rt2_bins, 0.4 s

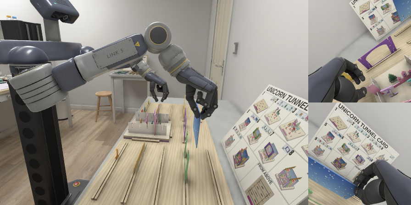R 672 -310 1017, 6 0 -100, 100 -1 6, 0, tips 15 39 123, 23 52 125, 6 52 125, -10 43 56, -22 42 51. L 515 71 945, 10 -1 -100, -100 0 -10, 13, tips 15 -33 124, 24 -61 125, 6 -61 125, -10 -41 62, -22 -39 56. Base. Camera 605 -808 1197, -13 95 -29, 99 14 1

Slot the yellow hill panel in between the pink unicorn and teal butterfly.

0 96 186 144 128 128 128 255 128 128 128 128 128 128 128 128 128 128 128 128 128 128 128 157 183 134 129 130 128 220 128 128 128 128 128 128 128 128 128 128 128 130 129 128 129 128 128 128
